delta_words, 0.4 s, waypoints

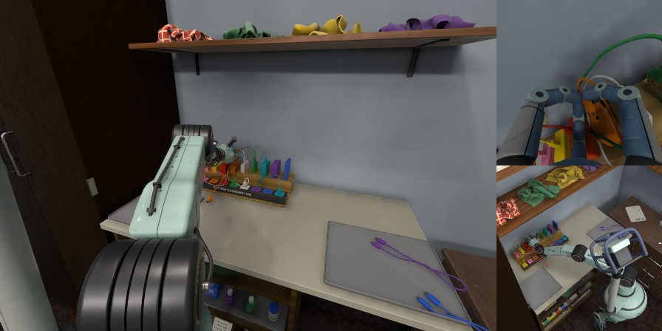R -64 397 1094, 43 23 87, 33 86 -39, 3, tips 0 -4 132, 12 6 132, -10 4 132. Base. Camera 551, 0 40 92, 100 0 0

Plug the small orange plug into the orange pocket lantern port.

R away 2 tipaway 0 close 3t500503498i495498497m506498496 B500500500
